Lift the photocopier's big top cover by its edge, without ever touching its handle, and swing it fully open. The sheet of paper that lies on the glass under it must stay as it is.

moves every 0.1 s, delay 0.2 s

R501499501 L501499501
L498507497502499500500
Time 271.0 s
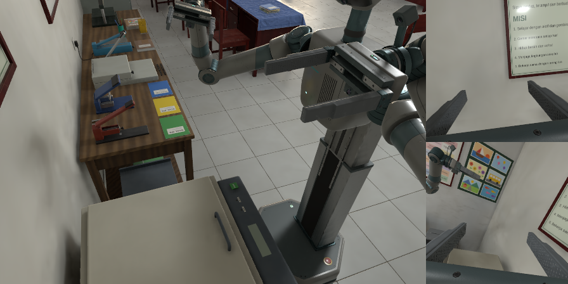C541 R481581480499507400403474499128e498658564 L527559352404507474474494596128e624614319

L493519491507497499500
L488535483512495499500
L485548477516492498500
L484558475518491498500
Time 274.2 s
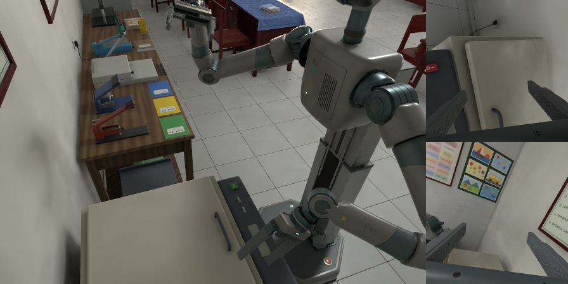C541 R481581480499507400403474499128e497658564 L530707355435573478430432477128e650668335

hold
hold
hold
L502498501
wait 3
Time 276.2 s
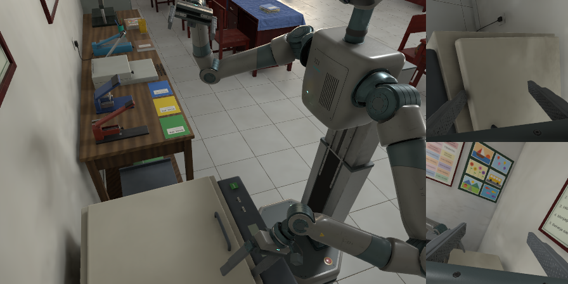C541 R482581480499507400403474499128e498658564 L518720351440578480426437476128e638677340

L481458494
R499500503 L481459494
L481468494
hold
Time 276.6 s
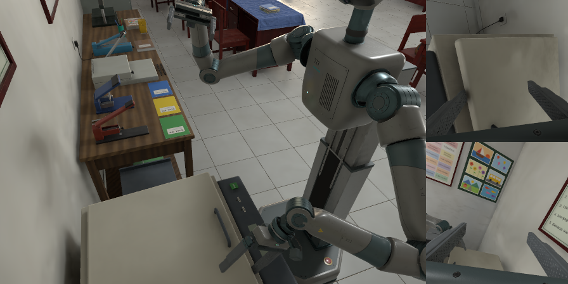C541 R482581480499507400403474499128e498658563 L518712350442580481424439475128e635674337

L482485494
L483488494
hold
hold
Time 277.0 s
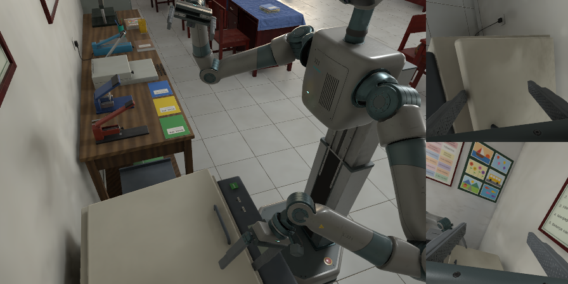C541 R482581480499507400403474499128e498658564 L518709350443580481424440475128e634672336

L496491498
L507493502
L511499504
L511507505
L504515502
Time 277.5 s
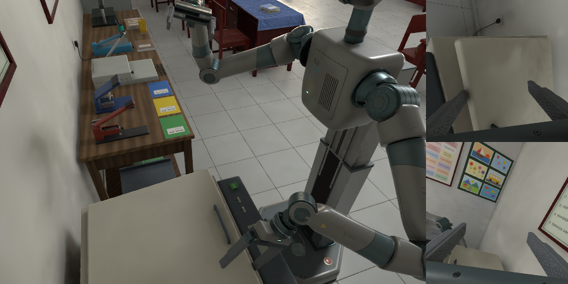C541 R481581480499507400403474499128e498658564 L518708350439577480427436476128e639671336

L495517498499500503500
L487515495
L484508494
L487493496e486506502
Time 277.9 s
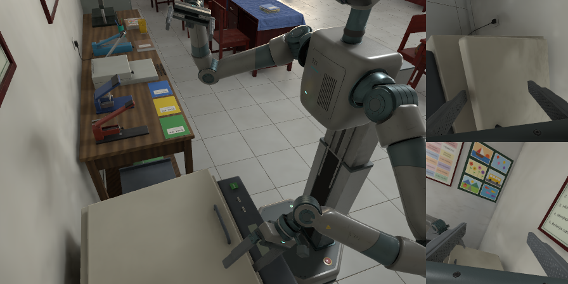C541 R482581480499507400403474499128e498658564 L519712351435573479430432477128e641674338

R499500502 L490478498
L492461499
L490445498
R501499503 L487435496499500503500
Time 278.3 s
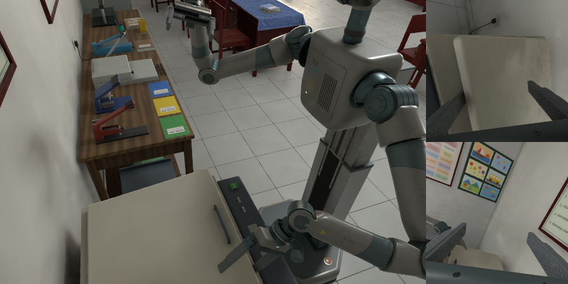C541 R481581479500507400403474499128e498658564 L516713349437574479429433477128e638675338

L484430495
L480426494499500504500
L477425493
L473425492498500505500e458483493
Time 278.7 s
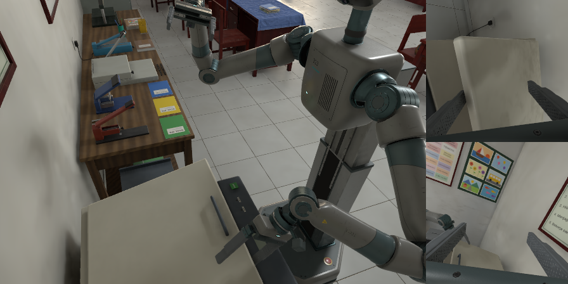C541 R482581480499507400403474499128e498658564 L513694349437575479429434477128e630667333

L470426491e454484496
L466427490498500506500
L464429489498500506500
R499500501 L461431488498500506500
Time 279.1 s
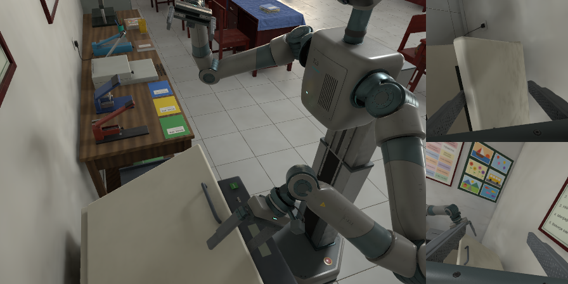C541 R482581480499507400403474499128e498658564 L508674347437575479429434477128e619662331

L459433487498500506500
L457435486498500506500
L455437486
L454439486498500506500
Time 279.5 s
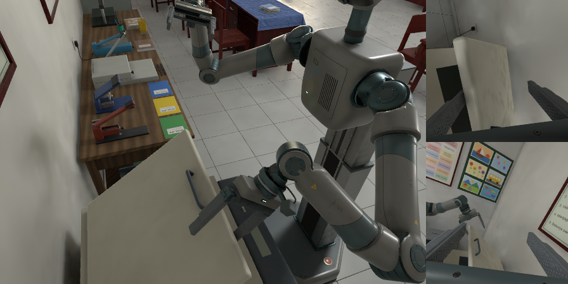C541 R482581480499507400403474499128e498658564 L495650343435573478431431477128e598652331

L452441485
L450444485498500505500
L448445484499500505500
L445448483499500505500
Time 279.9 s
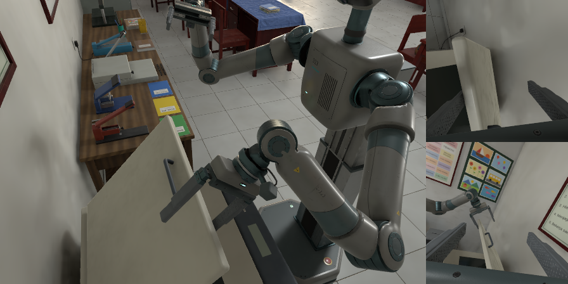C541 R481581480499507400403474499128e498658564 L481632338433571477433429478128e582641334

L444451482499500506500
L442454482498500506500
L441457481
L441461481498500505500
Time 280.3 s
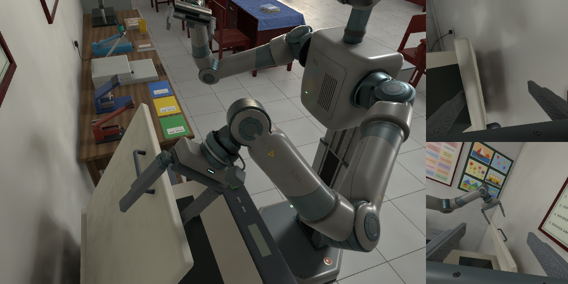C541 R482581480499507400403474499128e498658564 L464617332431569477434428478128e568628340

L444466482499500505500
L450472485499500505500
L458477487
L467483490498500504500
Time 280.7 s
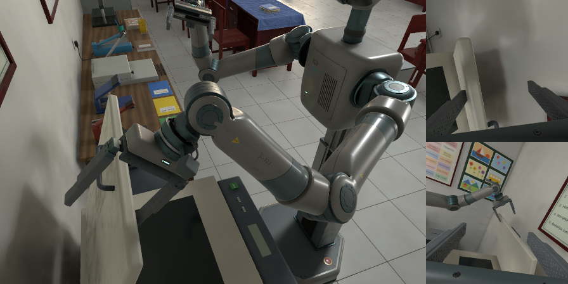C541 R481581480499507400403474499128e498658564 L445606326430567477436426479128e556614349

L475487493
L485491496
hold
hold
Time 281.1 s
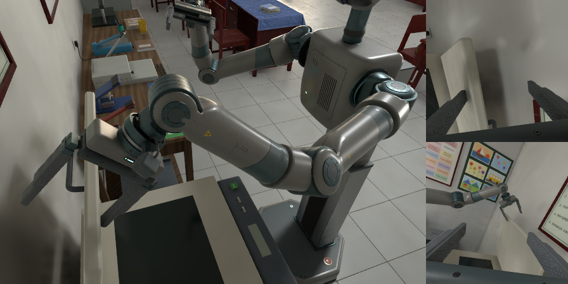C541 R482581480499507400403474499128e498658564 L436602323430567476436426479128e550606355

L492492498
hold
hold
L503493502498500505500
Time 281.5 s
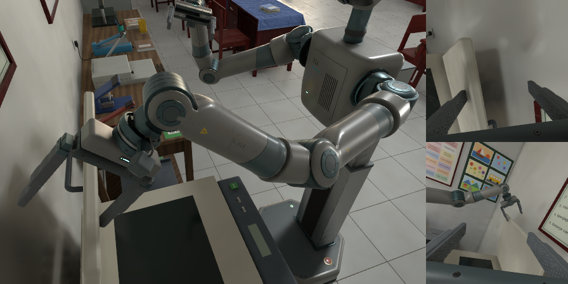C541 R482581480499507400403474499128e498658564 L435602323431568477435427479128e549605356

L515495506499500505500
L531497512499500503500
L547502516500500501500
L558503519501500499500
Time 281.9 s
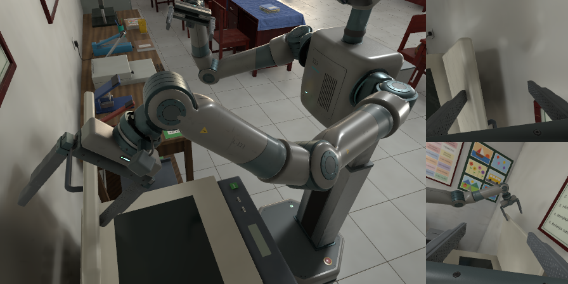C541 R480582480499507400403474499128e498658564 L436601324429567476437425479128e552609352

R505497501 L562504520501500498500
R503498501 L560506519502500496500
L554507518
L544507515502501496500
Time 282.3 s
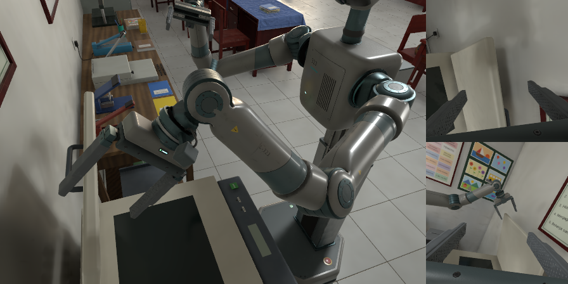C541 R481581480499507400403474499128e498658564 L451602329430567476437426479128e560617345

L536505513
L524502508501501497500
R502499501
L506499502
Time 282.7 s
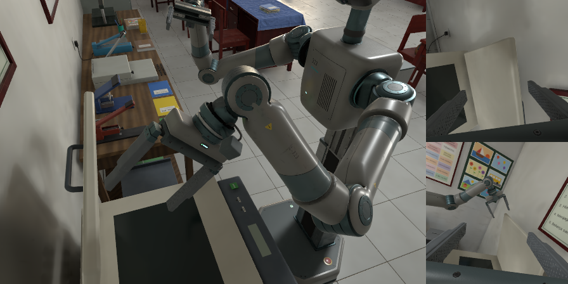C541 R481581480499507400403474499128e498658564 L467605333432569477434428478128e568622339

hold
hold
hold
hold
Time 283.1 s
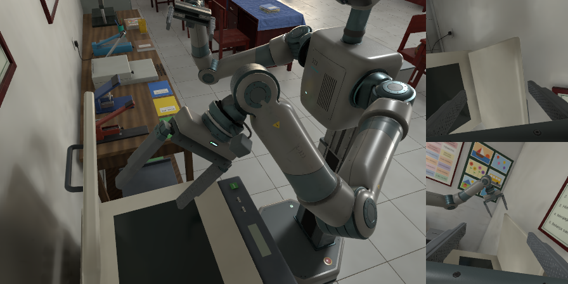C541 R481581480499507400403474499128e498658564 L470605335433571478433429478128e569622338

hold
hold
hold
hold
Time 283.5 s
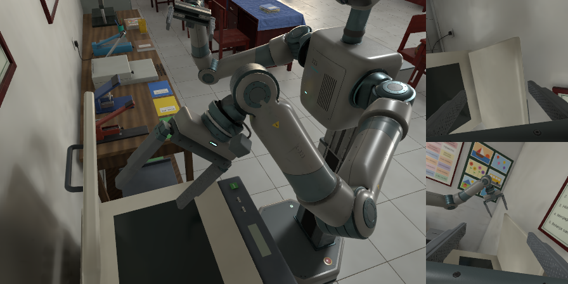C541 R481581480499507400403474499128e498658564 L470605335433571478433429478128e569622338

hold
hold
hold
hold
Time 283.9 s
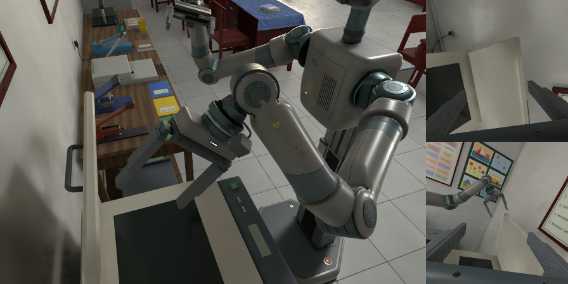C541 R481581480499507400403474499128e498658564 L470605335433571478433429478128e569622338

done
